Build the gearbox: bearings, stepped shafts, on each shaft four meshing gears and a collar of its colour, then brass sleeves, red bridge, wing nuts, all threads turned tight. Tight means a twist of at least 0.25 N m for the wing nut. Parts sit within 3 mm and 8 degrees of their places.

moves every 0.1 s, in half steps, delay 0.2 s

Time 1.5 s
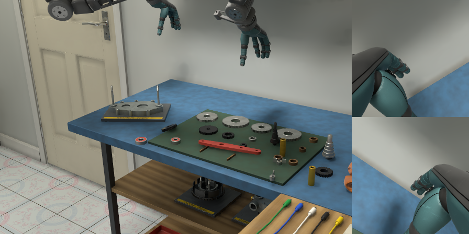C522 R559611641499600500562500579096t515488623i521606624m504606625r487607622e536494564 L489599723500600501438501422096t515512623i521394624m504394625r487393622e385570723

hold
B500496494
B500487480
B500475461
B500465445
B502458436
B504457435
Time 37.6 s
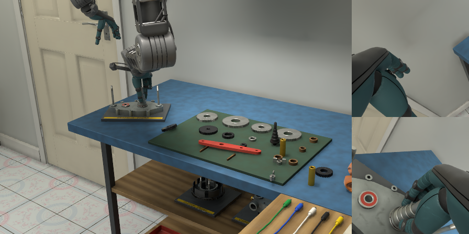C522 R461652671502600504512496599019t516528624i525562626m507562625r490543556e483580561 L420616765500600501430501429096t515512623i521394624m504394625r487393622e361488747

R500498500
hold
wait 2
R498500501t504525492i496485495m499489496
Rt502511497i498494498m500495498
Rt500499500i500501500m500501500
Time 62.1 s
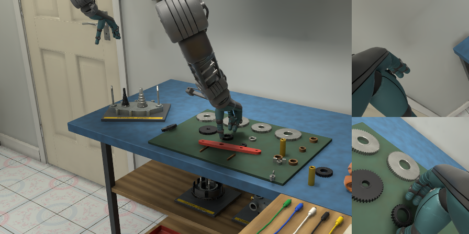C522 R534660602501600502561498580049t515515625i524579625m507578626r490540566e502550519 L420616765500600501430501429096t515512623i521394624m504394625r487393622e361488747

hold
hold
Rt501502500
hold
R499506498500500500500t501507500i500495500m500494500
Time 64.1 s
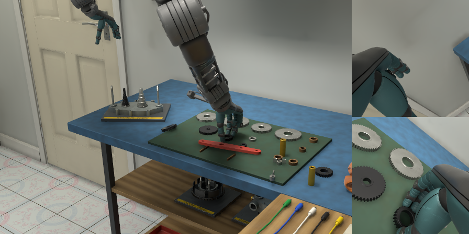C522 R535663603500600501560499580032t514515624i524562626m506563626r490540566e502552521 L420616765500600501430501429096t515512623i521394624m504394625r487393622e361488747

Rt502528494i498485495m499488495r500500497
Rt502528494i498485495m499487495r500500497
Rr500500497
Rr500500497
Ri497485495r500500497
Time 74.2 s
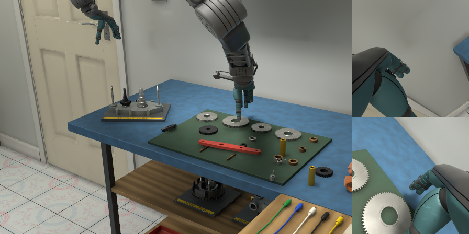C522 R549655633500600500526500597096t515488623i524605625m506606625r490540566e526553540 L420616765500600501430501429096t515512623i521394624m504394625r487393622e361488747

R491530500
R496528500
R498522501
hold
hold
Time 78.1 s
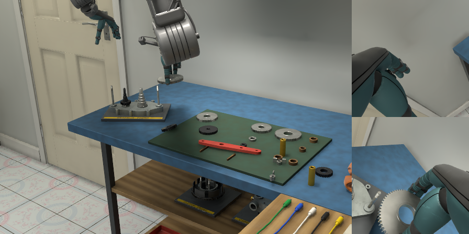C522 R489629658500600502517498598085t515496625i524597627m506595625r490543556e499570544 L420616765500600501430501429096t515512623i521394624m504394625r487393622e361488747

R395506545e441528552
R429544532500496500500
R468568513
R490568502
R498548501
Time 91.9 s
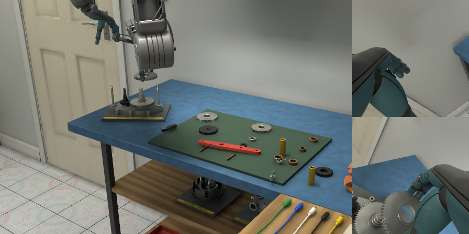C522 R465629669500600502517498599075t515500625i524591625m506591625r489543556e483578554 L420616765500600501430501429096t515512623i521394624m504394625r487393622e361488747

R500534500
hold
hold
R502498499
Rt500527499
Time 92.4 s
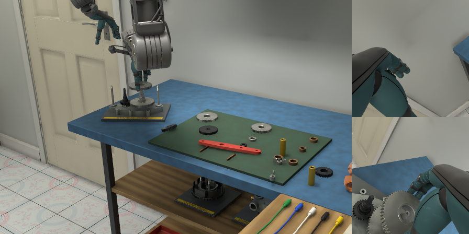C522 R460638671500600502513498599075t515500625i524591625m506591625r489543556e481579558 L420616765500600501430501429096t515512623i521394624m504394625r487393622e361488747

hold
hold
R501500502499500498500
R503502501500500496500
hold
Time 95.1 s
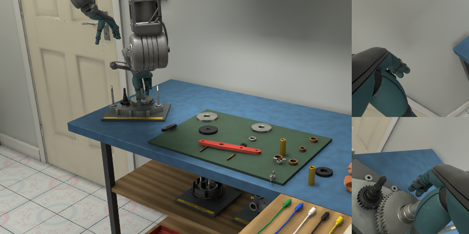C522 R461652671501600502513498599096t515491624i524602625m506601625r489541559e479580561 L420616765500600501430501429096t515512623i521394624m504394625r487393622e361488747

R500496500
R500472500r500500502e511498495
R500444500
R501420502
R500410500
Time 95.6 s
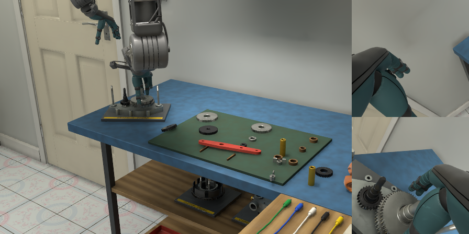C522 R461650671501600502513498599095t515492624i524602626m506602625r490540565e479580560 L420616765500600501430501429096t515512623i521394624m504394625r487393622e361488747

R504404498
R514408496
R550432483
R589464469
R615500459497500499500e583474456
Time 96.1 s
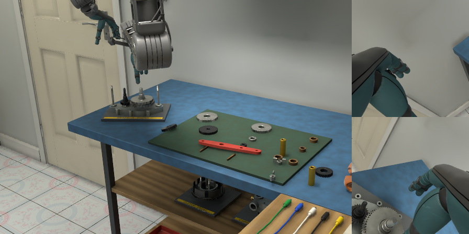C522 R462628671501600502513498599095t515492624i524602626m506602625r490540566e481579557 L420616765500600501430501429096t515512623i521394624m504394625r487393622e361488747

R619522457498500501500
R620534459
R620538459499500503500
R619540457
R620540459
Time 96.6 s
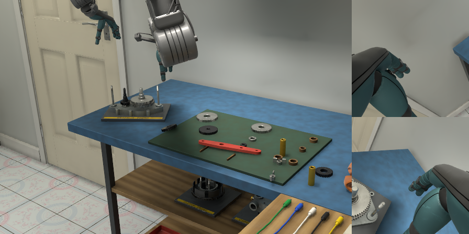C522 R488627661501600501513499599095t515492624i524602626m506602625r490540566e499572547 L420616765500600501430501429096t515512623i521394624m504394625r487393622e361488747

R617544458
R610552461498500501500
R589566469
R564578476
R532576487
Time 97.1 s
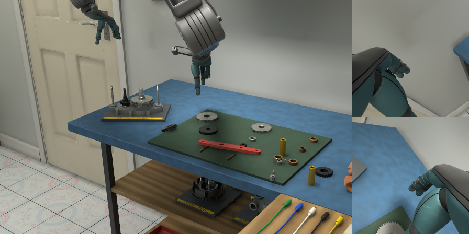C522 R517639651500600500513500599095t515492624i524602626m506602625r490540566e514562541 L420616765500600501430501429096t515512623i521394624m504394625r487393622e361488747

R511560495
R498536501
hold
hold
hold
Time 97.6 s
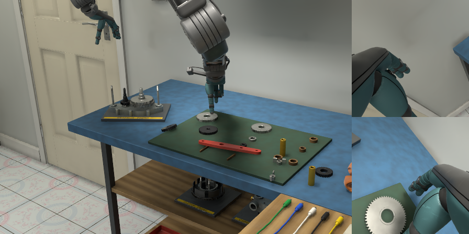C522 R526654648500600500513500599095t515492624i524602626m506602625r490540566e516563545 L420616765500600501430501429096t515512623i521394624m504394625r487393622e361488747

R486512498t500503500i500497500m500496500
R472526498501500502500
R470534497t500503500i500497500
R482530500t500504501i499500500m500498500
R493528499t500512502i499496501m500495500r500500498
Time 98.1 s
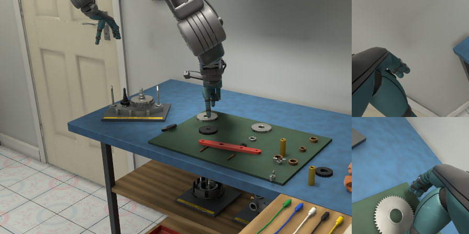C522 R522658647499600500513500599088t515495624i524599626m506599625r490540566e514564545 L420616765500600501430501429096t515512623i521394624m504394625r487393622e361488747

R497526499t500499500i500499500m501500500r499500500
R498516501t500497499m500501500r500500501
Rr500500501
R499504498t500497499i500501499m500504500
Rm500505500
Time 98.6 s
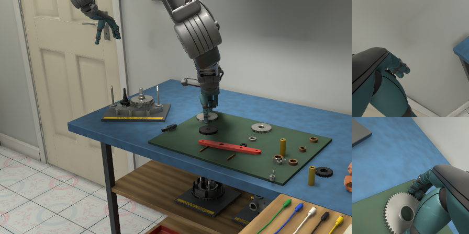C522 R521663647500600501513499599083t515497625i524597626m506595625r490540566e512567547 L420616765500600501430501429096t515512623i521394624m504394625r487393622e361488747

hold
R500504500500500500500t500505500i500495500m500495500
R500504500502500499500t500506500i500494500
Ri500494500
Rt500507500i500495500m500494500
Rt500508500i500494500
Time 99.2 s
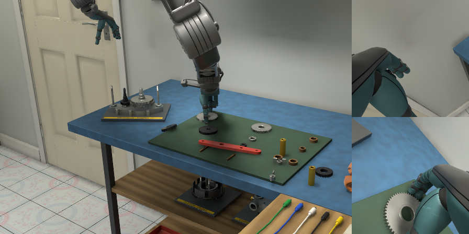C522 R521663647500600502513498599080t515497624i524592625m506592625r490540566e511567547 L420616765500600501430501429096t515512623i521394624m504394625r487393622e361488747

Ri500494500m500495500
Rt500508500i500499500m500495500
Rt500508500
Rt500503500m500495500
Rt500507501i500496501m500498501
Rt501517500i499491500m500493500r500500498
Rt501528499i499487500m500489499r500500497
Rt501531497i499486499m500487498r500500497
Rr500500497
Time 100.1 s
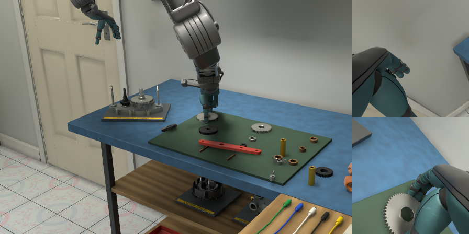C522 R521663647500600502513498599070t515503624i524587626m507588625r490540565e511567547 L420616765500600501430501429096t515512623i521394624m504394625r487393622e361488747

Ri499486499m499487498r500500497
R500500500r500500497
R500476500t502530497r500500497
R500444500
R496412502r500501497
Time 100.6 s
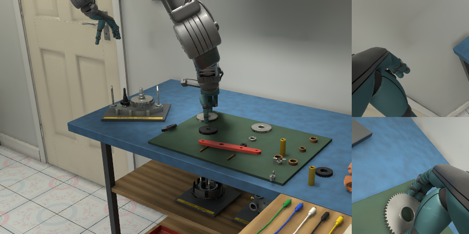C522 R521663647500600501513499599068t515504624i524587625m506587625r490540560e511567547 L420616765500600501430501429096t515512623i521394624m504394625r487393622e361488747

R486396507
R452400520
R421410533r500501499
R394428542
R386440545e449534522
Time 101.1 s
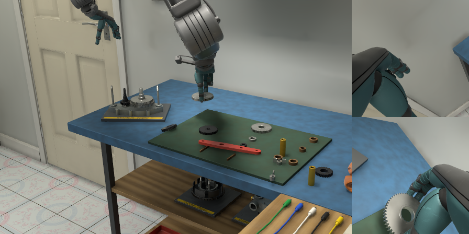C522 R515641649500600502513498599068t515504624i524587625m506587625r490541557e512563540 L420616765500600501430501429096t515512623i521394624m504394625r487393622e361488747

R383450547m501487498r500501499e442540532
R383452547
R380454546
R381456548501500502500
R381474548
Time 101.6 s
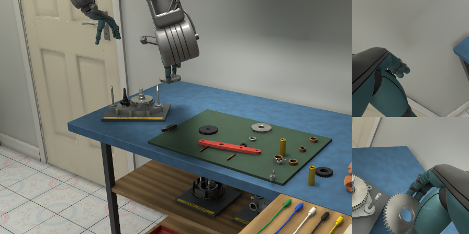C522 R486627661500600502513498599068t515504624i524587625m507587625r490543556e498571545 L420616765500600501430501429096t515512623i521394624m504394625r487393622e361488747

R390498543
R424536527
R464564513
R494572501
R500560500
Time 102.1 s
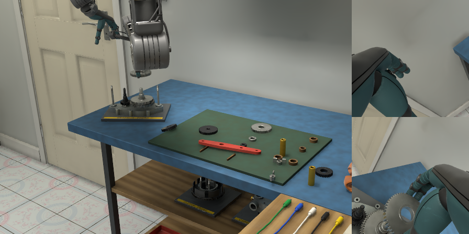C522 R461627671499600502513498599068t515504624i524587625m507587625r490543556e480579556 L420616765500600501430501429096t515512623i521394624m504394625r487393622e361488747

R501534502
hold
hold
R502498499
hold
hold
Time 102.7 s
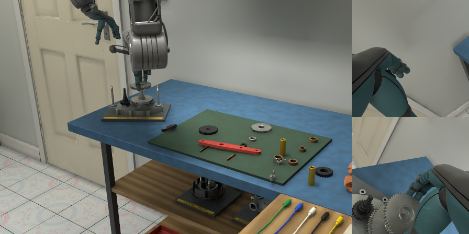C522 R461638671499600502513498599068t515504624i524587625m507587625r490543556e479579557 L420616765500600501430501429096t515512623i521394624m504394625r487393622e361488747

R500500500498500501500
R500512500
R500530500e503502507
R500538500e502502508
R500534500e499502507
R498524501e496500506
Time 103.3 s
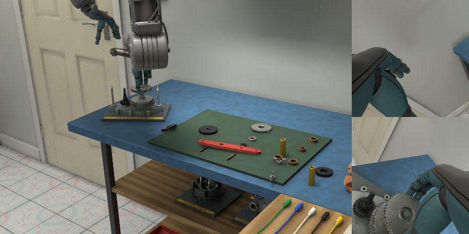C522 R461642671499600501513499599068t515504624i524587625m507587625r490543556e479579558 L420616765500600501430501429096t515512623i521394624m504394625r487393622e361488747

R500520500e498500505
R500516500e498500505
R500516500e498502505
R500514500e497502504
R500508500499500498500e499502503
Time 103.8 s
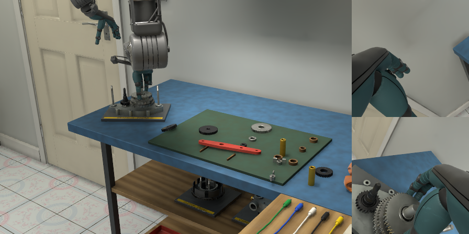C522 R461648671499600501513499599068t515504624i524587625m507587625r490543556e479579559 L420616765500600501430501429096t515512623i521394624m504394625r487393622e361488747

hold
hold
Rt502522499i498489500m500490499
Rt500507500i499496500m500497500
Rt500499500i500501500m500501500
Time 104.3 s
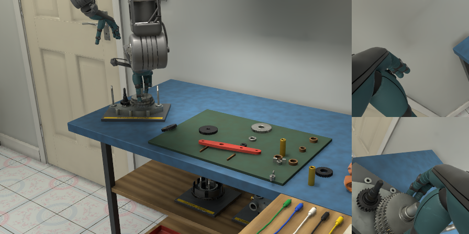C522 R461649671500600501513499599068t515504624i524587625m507587625r490543556e478579560 L420616765500600501430501429096t515512623i521394624m504394625r487393622e361488747

Rt500497500i501503500m500503500
Rt500495500i500505500m500505500
Rt500491500i500511500m500511500r500498504
Rt500494500i499508500m500508500r500497506
Rt500498500r500498508
hold
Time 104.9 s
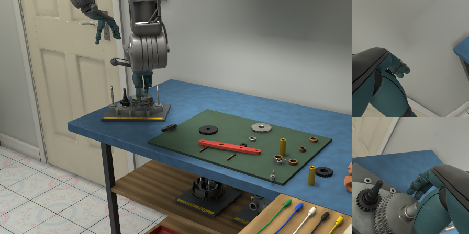C522 R461649671499600501513499599081t515497624i524594626m507594625r490542556e479579560 L420616765500600501430501429096t515512623i521394624m504394625r487393622e361488747

Rm499500500r500500504
R500496500
R500470500r500500502
R500440500
R500414500500502500500
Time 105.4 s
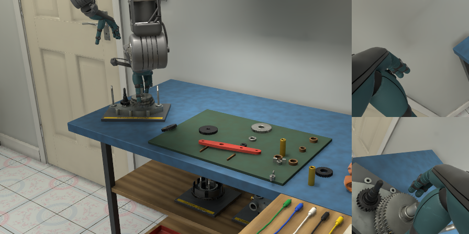C522 R461649671499600501513499599088t515495624i524598625m506598625r490540565e479579560 L420616765500600501430501429096t515512623i521394624m504394625r487393622e361488747

R507408497
R539418479500508500500
R577440461500512500500
R605474446500516500500e555476443
R616504441500516500500
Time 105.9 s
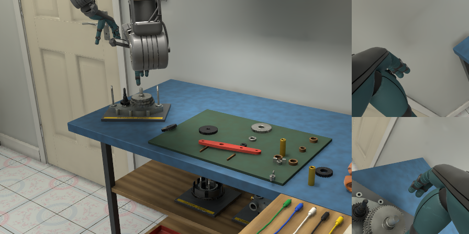C522 R463630670499600501515499599088t515495624i523598625m506598625r490540566e480578556 L420616765500600501430501429096t515512623i521394624m504394625r487393622e361488747

R622522440499516498500
R621528438498516501500
R621528438498516501500
R621528438500516500500
R621528438499516498500
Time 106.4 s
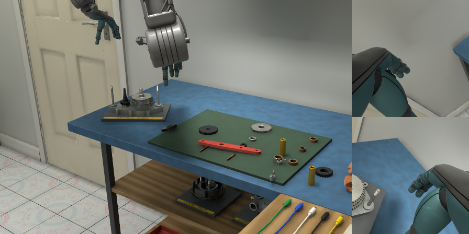C522 R492630655499600501529499596088t515495624i523598625m506598625r490540566e493571541 L420616765500600501430501429096t515512623i521394624m504394625r487393622e361488747

R621530438499516498500
R622528440500516500500
R621528438500516500500
R621528438499516498500e544460481
R619528439499516498500e543464488
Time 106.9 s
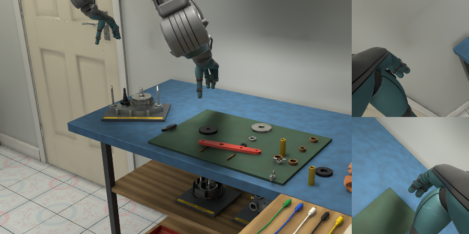C522 R522637639499600501542500591088t515495624i523598625m506598625r490540566e505560531 L420616765500600501430501429096t515512623i521394624m504394625r487393622e361488747

R619528439500516500500e539468495
R619528439500516500500e535474499
R618530440500516500500e534480506
R611534445500514500500
R577542461500510500500
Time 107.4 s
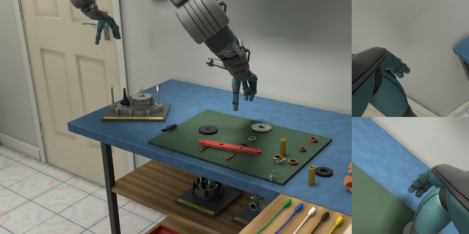C522 R550644625499600500553500585088t515495624i523598625m506598625r490540566e515552528 L420616765500600501430501429096t515512623i521394624m504394625r487393622e361488747

R542546480499508498500
R508536494
hold
hold
hold
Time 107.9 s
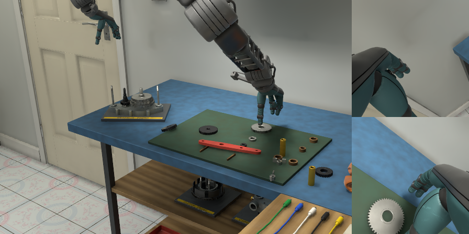C522 R569654615500600500561500579088t515495624i523598625m506598625r490540566e519552532 L420616765500600501430501429096t515512623i521394624m504394625r487393622e361488747

hold
hold
R488514508t500504500i500495500m500496500
R476528514t500507501i500497500r500500499
R472536516t500503500i500497500r500501500
